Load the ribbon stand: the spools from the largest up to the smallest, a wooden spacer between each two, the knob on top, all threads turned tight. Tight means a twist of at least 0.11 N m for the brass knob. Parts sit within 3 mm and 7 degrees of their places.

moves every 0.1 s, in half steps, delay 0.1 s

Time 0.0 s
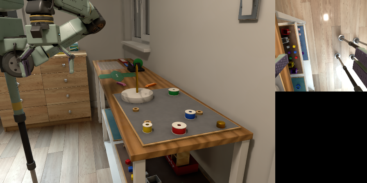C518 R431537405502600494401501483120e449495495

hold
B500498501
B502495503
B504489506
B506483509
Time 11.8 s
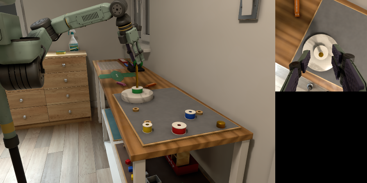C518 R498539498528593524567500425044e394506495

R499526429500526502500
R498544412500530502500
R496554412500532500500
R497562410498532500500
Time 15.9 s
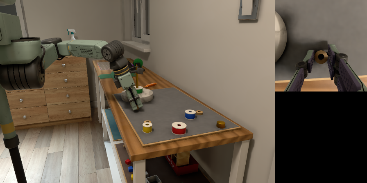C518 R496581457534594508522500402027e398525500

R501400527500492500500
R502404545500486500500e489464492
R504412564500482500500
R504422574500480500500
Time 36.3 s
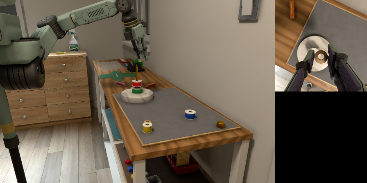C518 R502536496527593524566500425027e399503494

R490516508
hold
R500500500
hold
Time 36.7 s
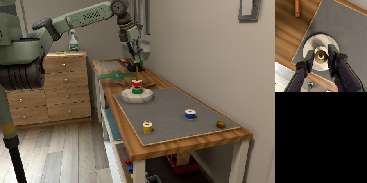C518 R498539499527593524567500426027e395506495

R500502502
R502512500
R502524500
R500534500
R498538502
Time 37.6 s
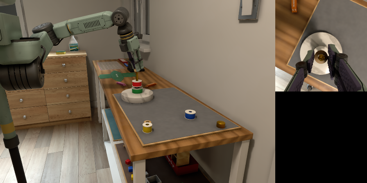C518 R498551500526593524567500426027e394511496

R500546500
R500528500500500500512
hold
R500502500
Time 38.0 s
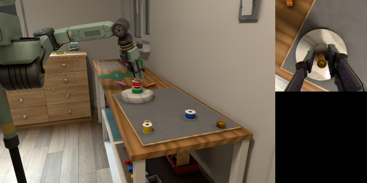C518 R498561500527593524567500426028e393516497

hold
hold
hold
R500478500500500500519
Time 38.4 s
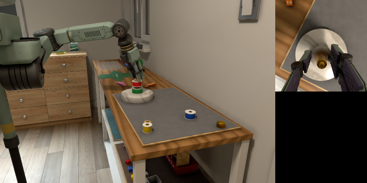C518 R498562500526593524567500426039e393516497

R500454500
R500424500
R500406500
R500406500
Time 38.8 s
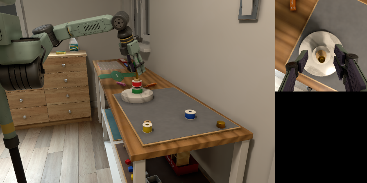C518 R498551500527593524567500426057e393512497

R503424494e516470493
R516454481500504500500
R534480462500510500500
R552504441502516498500
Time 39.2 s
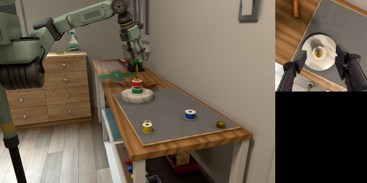C518 R500537497527593524566500425058e396505495

R563520425503520496500
R569530417501522496500
R569534417500520498500
R569536417500520498500
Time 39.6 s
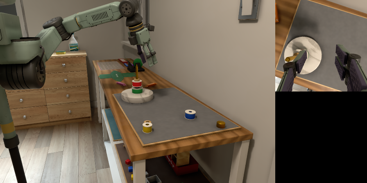C518 R513541482532593521555500416058e407505495

R569538417501522496500
R569540417501522496500
R566542421501520496500
R566544419501520496500
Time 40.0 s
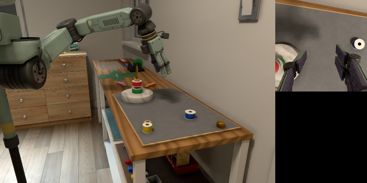C518 R527549465536592517542500409058e422506495

R564542423501520496500
R566546421501520496500
R565550425501520496500
R561558428500520498500
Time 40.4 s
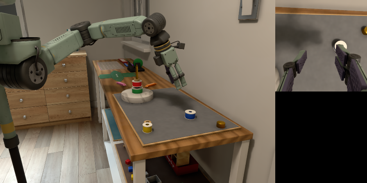C518 R540558450539591512529500404058e438509491

R553560437500516498500
R535552458500510498500
R519542477500506498500
R505524493
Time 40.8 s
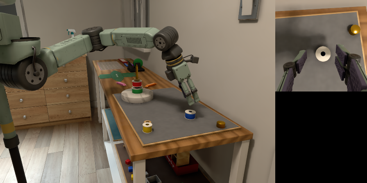C518 R550570438541591509520501402058e451515487

hold
hold
hold
hold
R502518500
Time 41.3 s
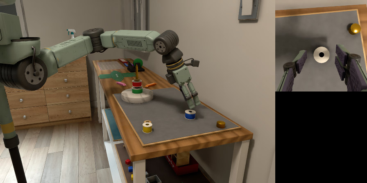C518 R550572438541591508519500402058e452516487

R502538500
R502550498
R500548500
R500538500
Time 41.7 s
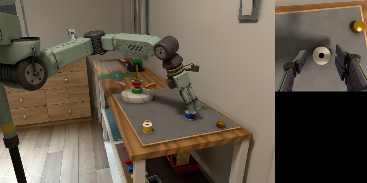C518 R550578438541591508519500402058e453519487

R500524500
R500510500
hold
hold
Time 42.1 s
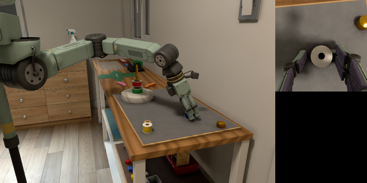C518 R550584438541591508519500402058e453522487

R500500500500500500480
hold
hold
hold
hold
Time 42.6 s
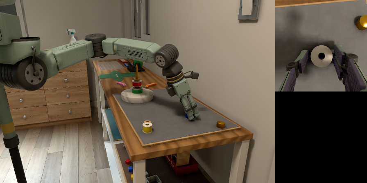C518 R550584438542591508519500402048e453522487

hold
hold
R500500500500500500497
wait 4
R493482507498498500500
R484462517498494500500
